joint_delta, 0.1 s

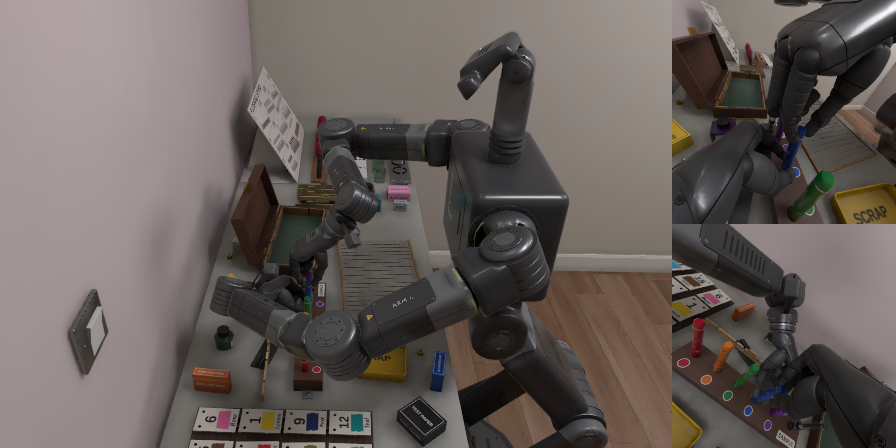R joints 82 23 -91 126 43 -94 94, 381 -7 147, 0 1 -100, 99 11 0, 2, tips 13 34 124, 17 58 126, 7 45 77, -9 40 69, -21 39 61. L joints 65 15 -79 59 124 -85 -37, 384 -8 71, -74 -1 -67, -1 100 0, 3, tips 16 -34 124, 16 -59 126, 7 -45 63, -10 -43 56, -22 -42 51. Torso joints 313. Base. Camera 310 999 980, 1 -83 -56, -100 -2 2

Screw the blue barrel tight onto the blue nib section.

R500500500500500500500498t503505498i500494498m500500499r500500499l500500500 L500500500499500499499497t501492498i502511497m500500500r500500500l500500500
